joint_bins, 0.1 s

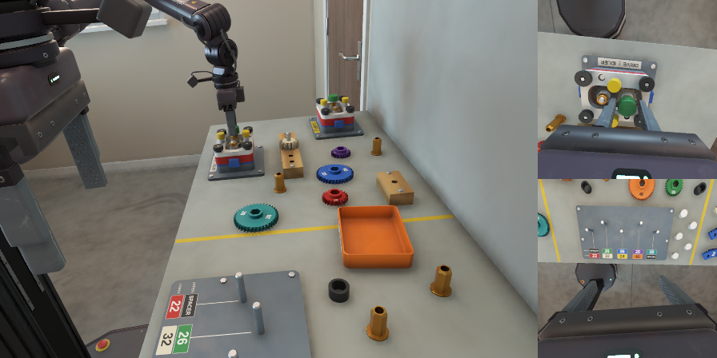R joints 14 137 -9 117 -74 44 113, 339 -437 314, 0 0 -100, 0 -100 0, 110. L joints 116 48 -129 103 -67 12 -44, 481 264 101, 0 0 -100, 11 99 0, 39. Torso joints 765. Base. Camera 483 -712 470, 8 87 -49, 99 -14 -9

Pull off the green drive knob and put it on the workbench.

128 128 128 128 128 128 128 255 128 128 128 128 128 128 128 47 128 128 128 128
